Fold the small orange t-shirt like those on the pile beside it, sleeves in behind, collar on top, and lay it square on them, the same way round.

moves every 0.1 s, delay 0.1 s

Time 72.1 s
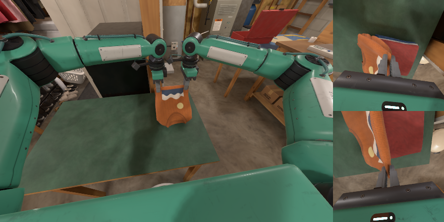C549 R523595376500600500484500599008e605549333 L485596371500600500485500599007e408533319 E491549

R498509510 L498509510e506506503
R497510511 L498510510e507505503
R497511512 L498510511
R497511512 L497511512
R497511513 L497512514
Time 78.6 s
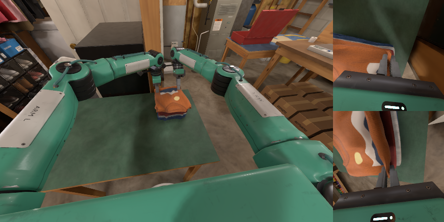C549 R517619405506590457486544589008e556564345 L481620399500600500485500599007e425552325 E491549

R500498501 L499498502
R499497502501500500508 L499497502501500500508
R499495501502500500500 L499495502
R499494500503500500506 L499495502500500500506
R500493500503500500500 L499494501
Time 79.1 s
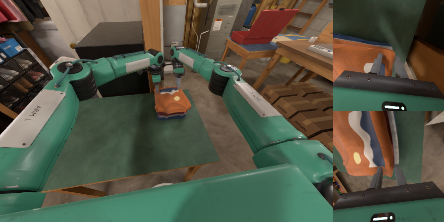C549 R517618407506591458486542589036e554563345 L480619401500600500485500599036e426552325 E491549

R500492499504500501500 L499492500
R500489499506500501500 L499488500
R500486498507500501500e518488500 L499485499
R499482497509500502500e522487500 L500482498
R500479497510500502506 L500480497501500500506
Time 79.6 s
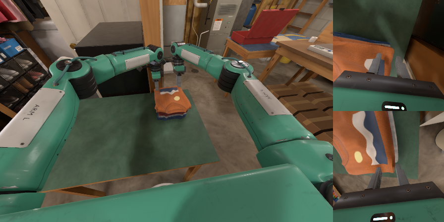C549 R517613407505594467485533593036e562559345 L480614401500600500485500599036e427550325 E491549

R501477494511500502500 L500477494e500488500
R500475491512500502511 L500475492500500500505e498484498
R501474487512500502500 L500474488
R501474485512500502506 L501475485500500500506
R502475483511500502500 L502474483
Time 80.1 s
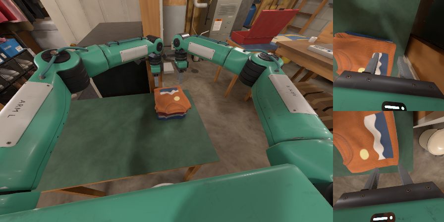C549 R518601404502599488484512598054e579551342 L481602398500600500485499599054e424543324 E491549

R502477482510500502500 L501478483
R501486488506500502500 L501486488
R499494495
R499500499500500500500
hold
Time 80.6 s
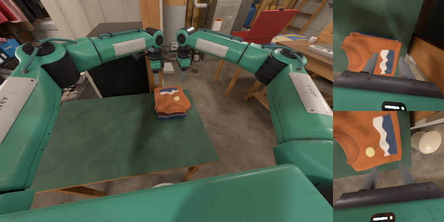C549 R518594399499600500484500599054e591547339 L481595393500600501485499599054e420537323 E491549

L499499498
R499498498
hold
hold
L499499498
hold
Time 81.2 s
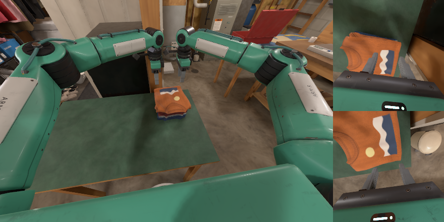C549 R518594399499600500484500599054e591547339 L481595393500600500485499599054e420537323 E491549

L499498498
hold
hold
R503496493500500500504 L497496492500500500504
R507493487500500500509 L494493485500500500509
